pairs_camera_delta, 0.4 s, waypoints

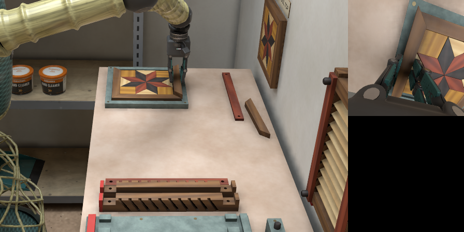R 10 -147 2106, -4 86 51, -100 -1 -7, 27. Base. Camera 1005, 4 -86 -51

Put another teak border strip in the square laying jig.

position x=-4 y=+6 z=+3 rotation rx=+0.0 ry=+0.0 rz=-0.1 grip=-4 | base forward=+0 left=+0 turn_left=+0.0
